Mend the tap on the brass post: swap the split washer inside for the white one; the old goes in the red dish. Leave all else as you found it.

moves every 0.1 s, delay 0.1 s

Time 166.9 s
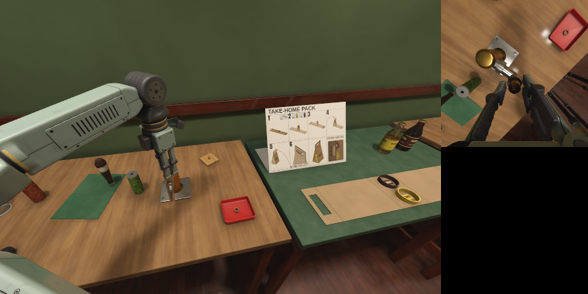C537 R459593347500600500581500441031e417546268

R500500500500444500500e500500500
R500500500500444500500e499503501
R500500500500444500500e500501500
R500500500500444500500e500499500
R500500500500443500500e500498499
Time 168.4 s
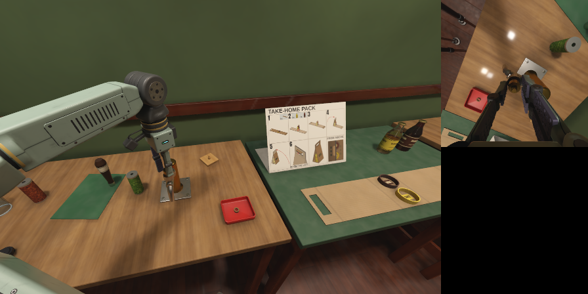C537 R459593347500600500433500574024e419542267

R499500500500543500500e492521507
R499500500500554500500
R499500500500555500500
R499500500500556500500
R499500501500557500500
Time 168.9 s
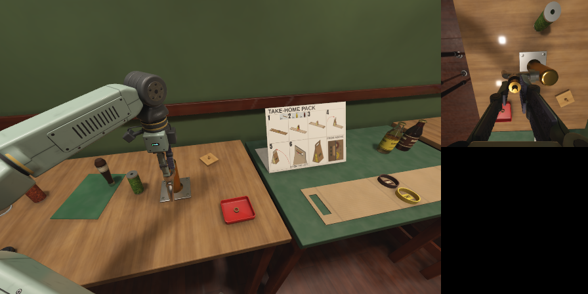C537 R459593347500600500496500600020e416550270

R499500501500556500500e498507503
R499500501500556500500e500501501
R499500501500556500500e501496499
R500500501500555500500e500500500
R500500501500557500500e500497498
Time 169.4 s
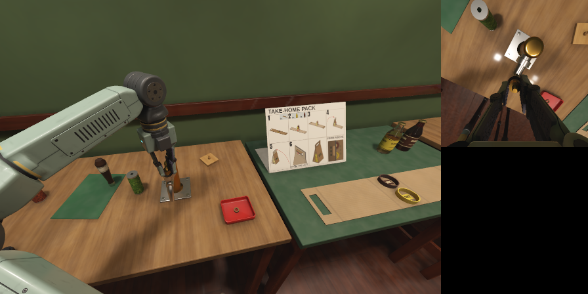C537 R459593347500600500583500556020e415555271

R500500502500556500500
R500500502500555500500e500500500
R500500502501556500500e500501500
R501500501501556500500e501496498
R501500501500556500500e500501501
